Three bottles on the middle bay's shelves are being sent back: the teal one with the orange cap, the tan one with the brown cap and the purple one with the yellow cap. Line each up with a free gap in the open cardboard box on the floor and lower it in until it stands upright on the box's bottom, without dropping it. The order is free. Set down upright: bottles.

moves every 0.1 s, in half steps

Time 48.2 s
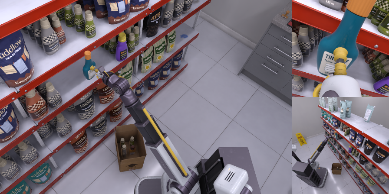C556 R456752458419508559546445570000e509764417

R510520509
R503506503
hold
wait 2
R500500500
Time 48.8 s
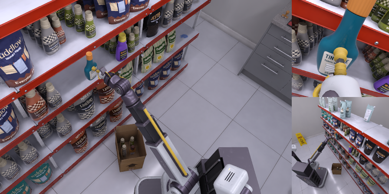C556 R457754459419508559546445570000e510767418

R500506500e502506501
R500516500e500516500
R500524500e500526500
R500530500e500532500
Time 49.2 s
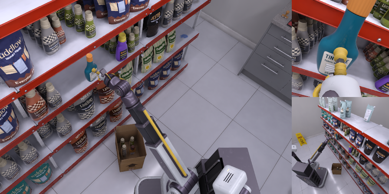C556 R457758459419508559546445570000e510770418

R500538500e500540500
R500546500e500546500
R500554500e502554501
R500558500e502558501
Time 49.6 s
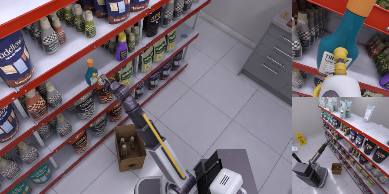C556 R457769459419508559546445570000e510780418

R500552500e502554501
R500548500e502548501
R500546500e500546500
R500540500e502542501
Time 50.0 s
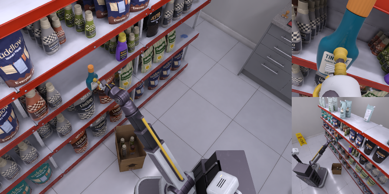C556 R457779459419508559546445570000e510791418

R501540498e502542501
R501544498e500546500
R500542500e502544501
R500542500e499544502
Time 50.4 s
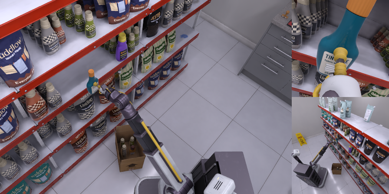C556 R457789459419508559546445570000e510800418

R500544500e502546501
R500546500e502546501
R502546501e502546501
R502538501e502540501
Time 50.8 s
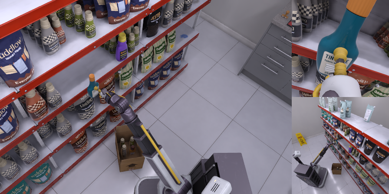C556 R457798459419508559546445570000e510810418

R500542500e500542500
R500542500e500542500
R500536500e501538502
R500534500e500536500
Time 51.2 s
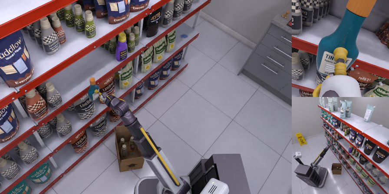C556 R457807459419508559546445570000e510818418

R500542500e500542500
R501542498e500544500
R500536500e500538500
R500538500e499540502
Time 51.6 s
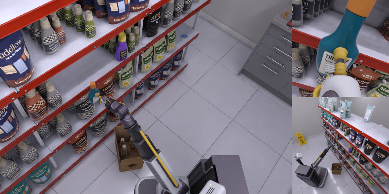C556 R457815459419508559546445570000e510827418

R500544500e502544501
R500546500e502546501
R500542500e500544500
R500534500e500536500
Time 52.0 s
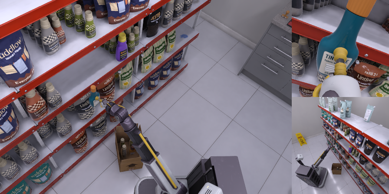C556 R457825459419508559546445570000e510836418

R500526500e499528502
R500518500e501520502
R500510500
hold
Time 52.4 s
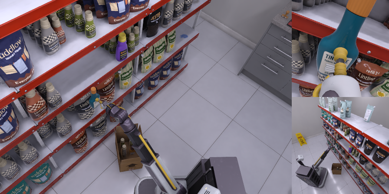C556 R457828459419508559546445570000e510840418

hold
hold
hold
hold
R511516507502496501500
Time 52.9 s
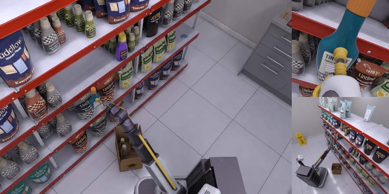C556 R457828459419508559546445570000e510841418

R523534516502494501500
R536558528500492500500
R543572534500490500500
R551584542500488500500
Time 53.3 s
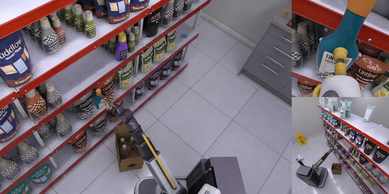C556 R465841465416507553541445573000e518851424

R553588543500486500500
R554590545500486500500
R554590545500488500500
R554590545500488500500
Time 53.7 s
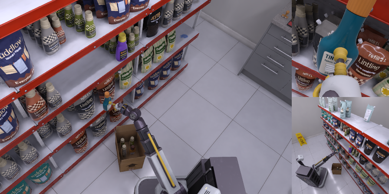C556 R476860474411507545534445576000e530867434

R555590543500486500500
R555588543500486500500
R553588543500488500500
R552590545500488500500
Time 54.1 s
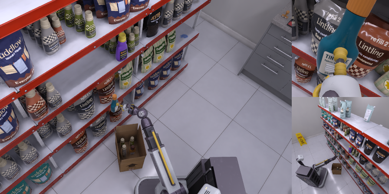C556 R487879483407507536526445579000e541884444

R552588545500486500500
R554588545501486498500
R553588543501488498500
R553590543500488500500
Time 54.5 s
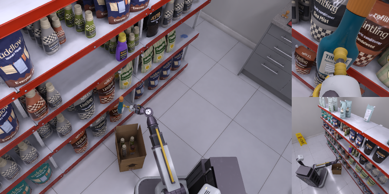C556 R499898493404508527518445581000e552899456

R553590543498486499500
R554588545498486499500
R554590545500486500500
R554590545500486500500
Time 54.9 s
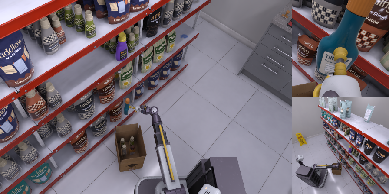C556 R510917502402507516510445583000e562915468

R553588543500488500500
R552588545500488500500
R552588545501486498500
R552588545501486498500
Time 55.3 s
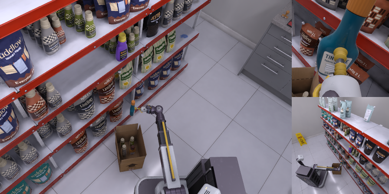C556 R522936511401508507502445583000e572931481

R553588543500488500500
R555590543500488500500
R553588543500486500500
R552588545500486500500
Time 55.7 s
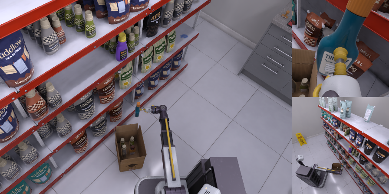C556 R533955520400507497494445583000e582947495

R552588545500486500500
R554590545501486498500
R553588543501488498500
R553590543500488500500
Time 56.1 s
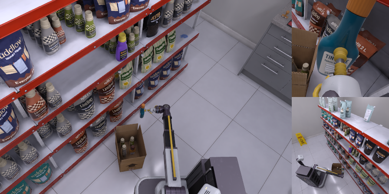C556 R544974530401508488486445582000e591963509

R551590542500486500500
R549594542500486500500
R548596539500488500500
R542596536500490500500
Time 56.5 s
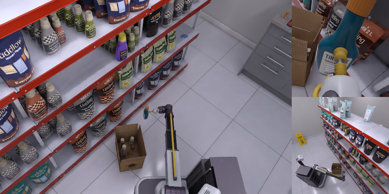C556 R555994538403507479478445581000e600981523

R539598533500490500500
R536600530500490500500
R534604527500492500500
R531606525500492500500
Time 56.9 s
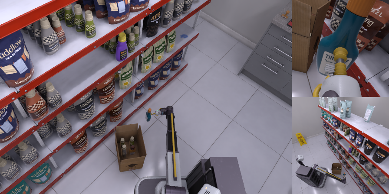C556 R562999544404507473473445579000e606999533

R527606522500494500500
R522606518501494498500
R519610515
R515610514500496500500
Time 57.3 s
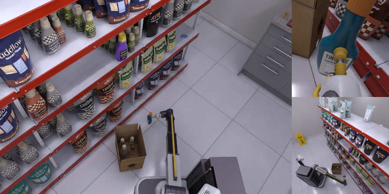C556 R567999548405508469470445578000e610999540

R512612509
R509614506500498500500
R507612504
R503602503
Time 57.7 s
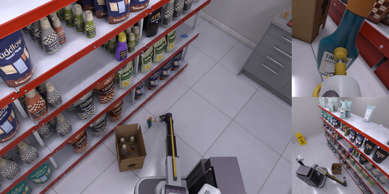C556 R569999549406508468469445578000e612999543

R499586502
R498562499
R500544500
R500528500
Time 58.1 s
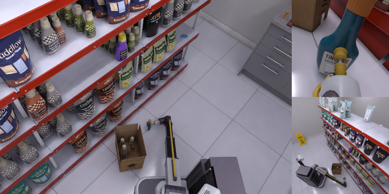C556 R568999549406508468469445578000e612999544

R500518500
hold
R500502500500498500500
hold
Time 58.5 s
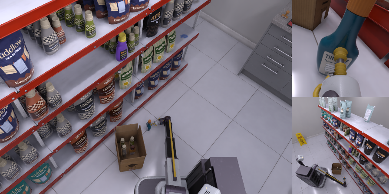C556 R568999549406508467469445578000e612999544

hold
R500504500500500500530
hold
hold
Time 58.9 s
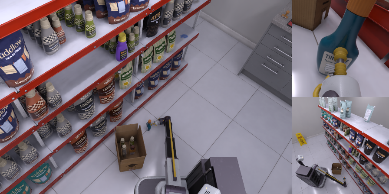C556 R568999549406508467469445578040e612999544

hold
R500500500
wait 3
R504500501
R519498507
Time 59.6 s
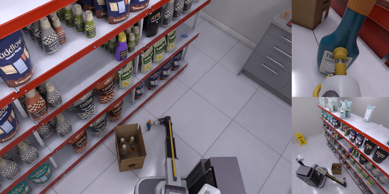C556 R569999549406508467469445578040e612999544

R534494513501502498500
R538482514501502490500
R532470510500502484500
R521452507500504475500
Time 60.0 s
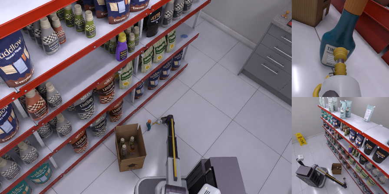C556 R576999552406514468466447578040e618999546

R510442503500506469500
R504434501499508463500
R504432501500508461500
R504430501499508463500
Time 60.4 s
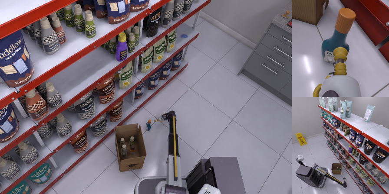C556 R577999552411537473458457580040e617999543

R504434501499508463500
R498438499499508463500
R490442497500506461500
R483450495500506461500
